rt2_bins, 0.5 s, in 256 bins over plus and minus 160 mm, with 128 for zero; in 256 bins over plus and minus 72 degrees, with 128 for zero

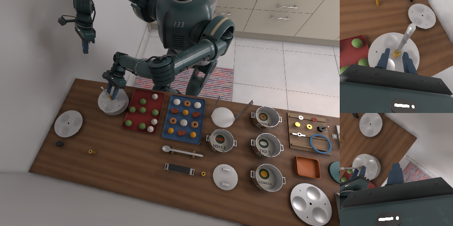R 448 -293 244, 50 -8 -86, -18 -98 -1, 0. L 515 -90 109, 71 1 -70, 0 -100 -1, 36. Base. Camera 568 455 833, -24 -29 -93, -67 74 -6

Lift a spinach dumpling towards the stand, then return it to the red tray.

0 128 128 128 128 128 128 255 101 161 158 128 137 108 158 128 128 128
